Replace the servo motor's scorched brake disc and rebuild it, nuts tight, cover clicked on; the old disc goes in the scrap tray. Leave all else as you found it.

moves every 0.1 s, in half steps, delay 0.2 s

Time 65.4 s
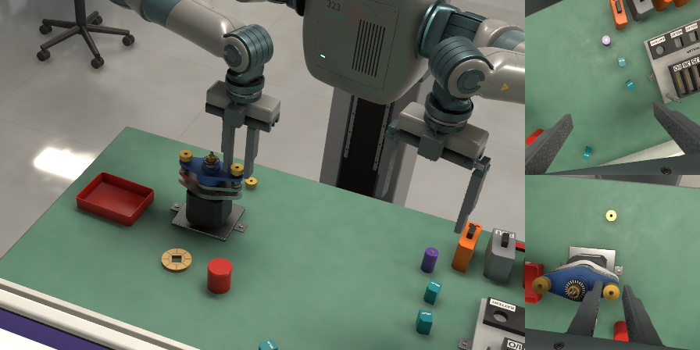C538 R507726540500600500580501441032e451658604 L581698486500600500583500444128e659651514

R499496504497642500500e508472503
R499498504497642500500
R499498504500640500500
R500498503500640500500e510472502
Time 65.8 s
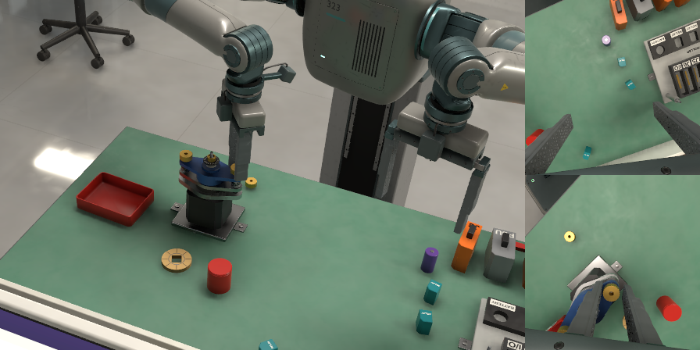C538 R507726540499600500508500400032e452652605 L581698485500600500583500444128e659651514

R499498502500640500500
R499498502497642500500
R499498504498642499500e514466505
R499498504498642499500
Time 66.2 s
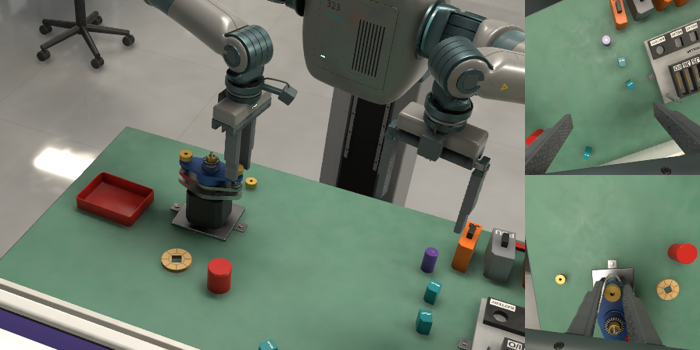C538 R507726540499600501430500428032e454647606 L581698485500600500583500444128e659651514

R500498503498644499500
R500498503500646500500
R499498502500648500500e526460501
R499498502500648500500
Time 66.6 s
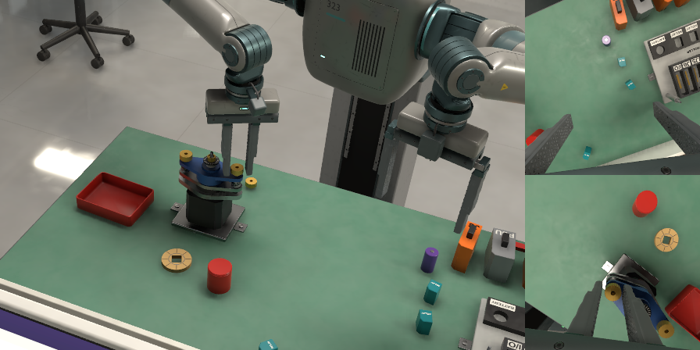C538 R507726540500600500400500507032e457640607 L581698486500600500583500444128e659651514

R499496502499648502500
R500496503499648502500
R500498503499648502500
R499498504500620500500
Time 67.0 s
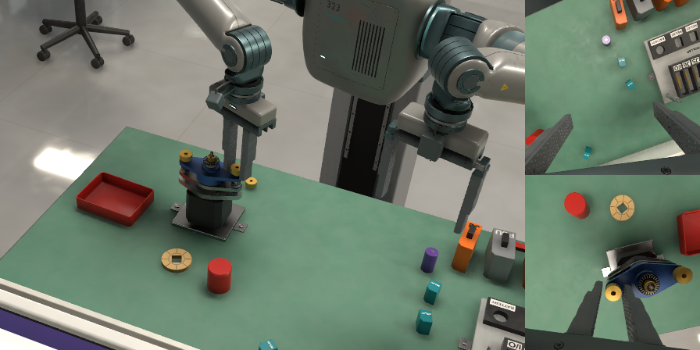C538 R507726540500600500444500583032e462632608 L581698486500600500583500444128e659651514

R498498503500572500500
R498498503500504500468e502500497
R499498502500434500500e485522494
R499498502500384500500
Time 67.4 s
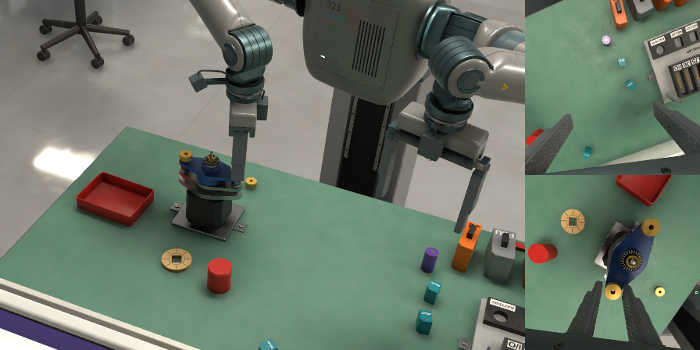C538 R507726540500600500504500600030e466628608 L581698486500600500583500444128e659651514

R499498502500358500500
R499498502500352500500
R500498500500350500500e471552492
R500498500501350498500
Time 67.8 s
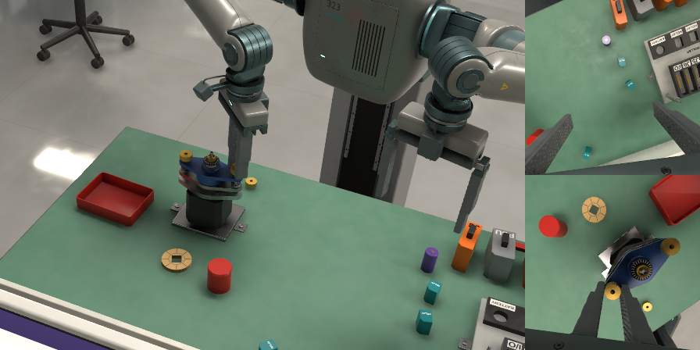C538 R507726540499600500442499581025e460634607 L581698486500600500583500444128e659651514

R500498500501350498500
R500498500500352500500e482544490
R501498498500356500500
R503498500498358499500
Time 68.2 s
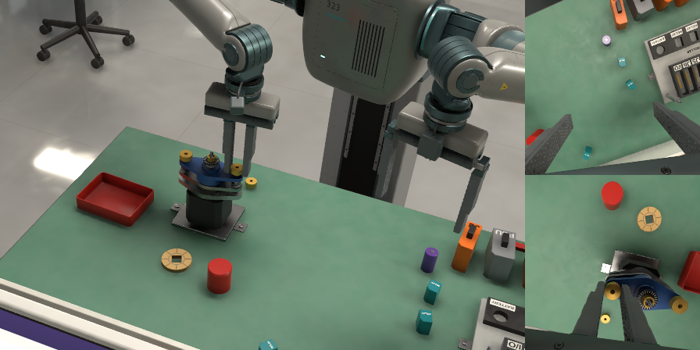C538 R507726541499600501400499505025e456642607 L581698486500600500583500444128e659651514

R503498500501358498500
R503498500501358498500e489538492
R503498500501358498500
R504498501500358497500
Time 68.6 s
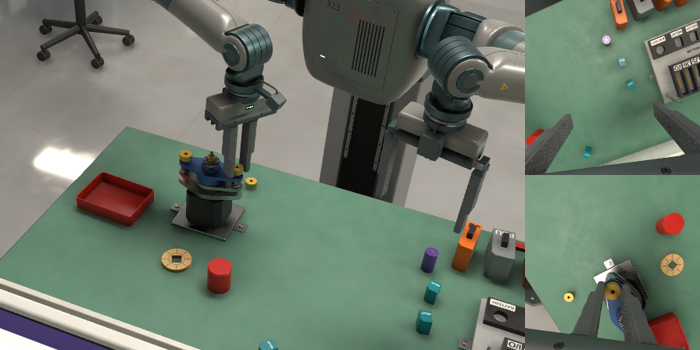C538 R506726540499600501431500427025e454649606 L581698486500600500583500444128e659651514

R504498501500358497500e493534493
R504498501501358498500
R503498502501358498500
R503498502501356498500
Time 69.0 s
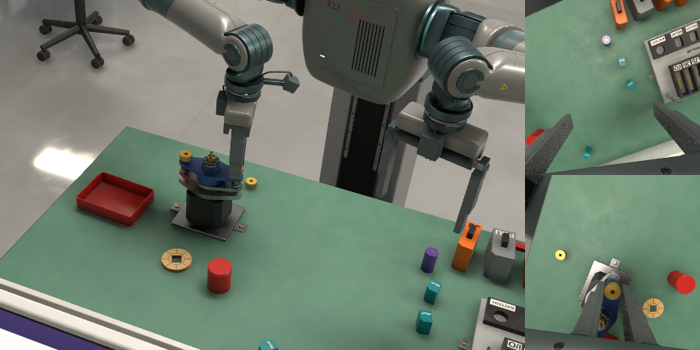C538 R506726540499600500510500400025e452654605 L581698485500600500583500444128e659651514

R505498503503356500500e496532492
R505498503503358500500
R503498502503358500500
R502494504501362498500e499522494
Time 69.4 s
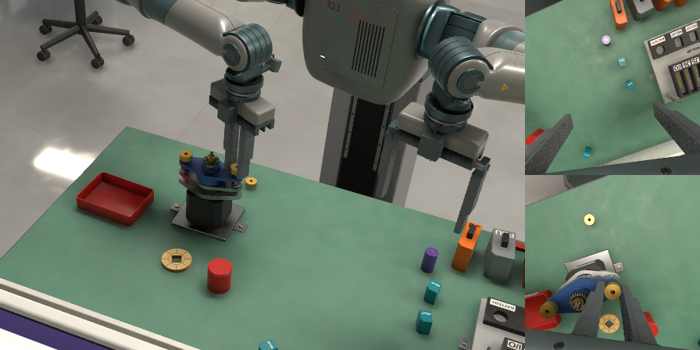C538 R507726540499600500582500443025e451659604 L581698485500600500583500444128e659651514

R502492504501392498500
R502490504500434500500
R502492504500470500500
hold
